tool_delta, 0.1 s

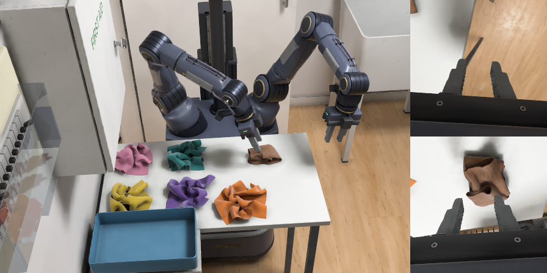R 120 1205 1316, 34 94 -6, 15 1 99, 42. L 371 1169 1288, -17 99 -1, 96 17 21, 34. Base. Camera 2169, -3 66 75, 100 5 0

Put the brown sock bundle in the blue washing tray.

R501502504499499497519 L500500500 B500500500
